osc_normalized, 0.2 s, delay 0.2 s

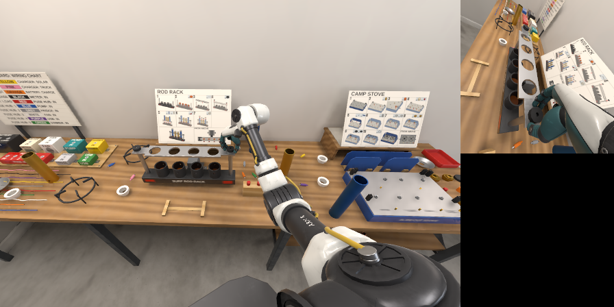R 593 -323 252, 0 -1 -100, 86 51 -1, 34, tips 15 22 124, 24 71 126, 6 72 125, -10 40 65, -22 40 56. Base. Head -28 42. Camera 66 -44 763, 66 -35 -67, -47 -88 0

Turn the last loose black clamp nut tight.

[0.003, 0.005, -0.005, -0.001, -0.010, 0.048, 0.28, 0.000, 0.000, 0.000, 0.000, 0.000, 0.000, 0.000, 0.000, 0.000, 0.000, 0.000, 0.000, 0.000, 0.000, 0.007, 0.000, 0.000, 0.000, 0.000, 0.000]
